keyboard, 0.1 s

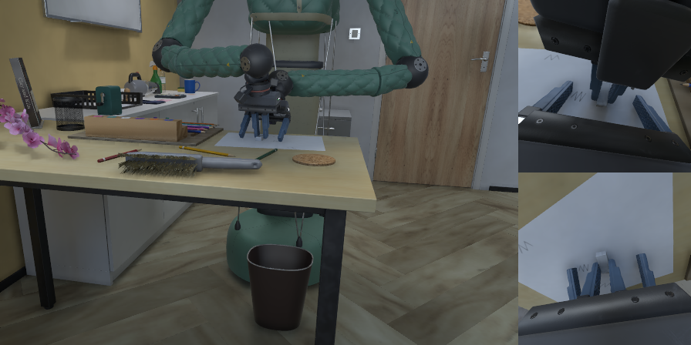R 11 197 1115, 8 97 23, -94 0 35, 16. L 10 203 1119, -26 66 -70, -93 0 35, 109. Base. Camera 958, 1 27 96, 100 -2 0

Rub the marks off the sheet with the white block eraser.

R> x16
